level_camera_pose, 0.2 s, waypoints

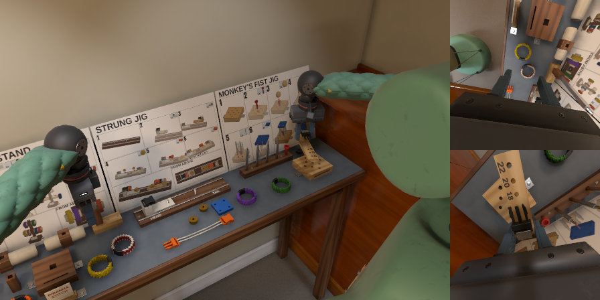R 274 752 1127, -1 100 1, -99 -1 -13, 35. L -355 669 667, 0 100 0, -51 1 86, 54. Camera 871, -1 58 81, 100 2 0
R569688532499600501401499487035 L411667417500600500449501586054

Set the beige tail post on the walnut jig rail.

R556688523500600501400500508025 L411667417500600500449500586054
